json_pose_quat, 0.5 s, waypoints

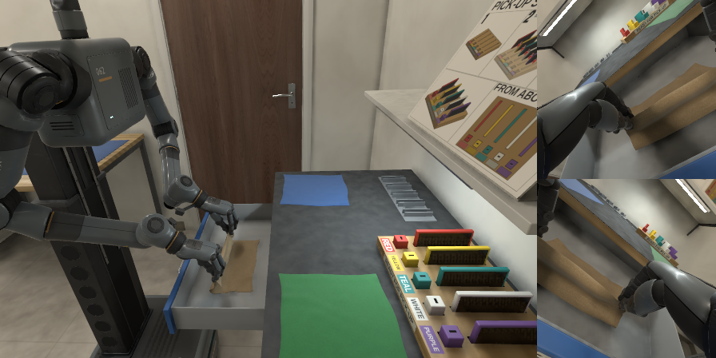R 364 -166 755, 23 0 -97, 97 -1 23, 0, tips 16 40 124, 24 50 125, 6 51 125, -13 47 121. L 371 34 755, 23 0 -97, -97 0 -23, 0, tips 15 -43 125, 24 -54 126, 6 -53 125, -13 -48 121. Base. Camera 577 -812 1379, -6 89 -45, 100 4 -5
{"right": {"position": [0.364, -0.166, 0.755], "rotation": [0.081, 0.705, 0.700, 0.081], "gripper": 0.000, "thumb": [0.016, 0.040, 0.124], "index": [0.024, 0.050, 0.125], "middle": [0.006, 0.051, 0.125], "ring": [-0.013, 0.047, 0.121]}, "left": {"position": [0.371, 0.034, 0.755], "rotation": [0.080, -0.702, 0.703, -0.080], "gripper": 0.000, "thumb": [0.015, -0.043, 0.125], "index": [0.024, -0.054, 0.126], "middle": [0.006, -0.053, 0.125], "ring": [-0.013, -0.048, 0.121]}, "base": [0.000, 0.000, 0.000]}

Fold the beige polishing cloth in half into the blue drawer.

{"right": {"position": [0.386, -0.167, 0.750], "rotation": [0.115, 0.700, 0.696, 0.115], "thumb": [0.022, 0.075, 0.106], "index": [0.022, 0.029, 0.114], "middle": [0.006, 0.040, 0.119], "ring": [-0.013, 0.048, 0.121]}, "left": {"position": [0.393, 0.034, 0.750], "rotation": [0.113, -0.697, 0.698, -0.117], "thumb": [0.022, -0.081, 0.106], "index": [0.022, -0.031, 0.115], "middle": [0.006, -0.041, 0.119]}}
